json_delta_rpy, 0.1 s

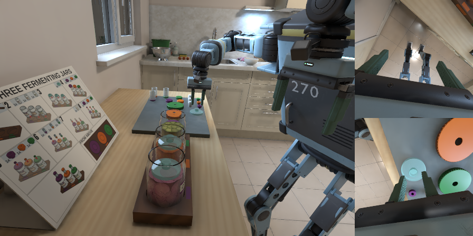R 280 -441 76, 1 0 -100, 92 -40 1, 36. L 336 107 244, 0 0 -100, 0 -100 0, 110. Base. Camera 725 355 396, -36 -84 -41, -93 37 5

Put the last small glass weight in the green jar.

{"right": {"position": {"x": -0.2, "y": -0.1, "z": -1.1}}}
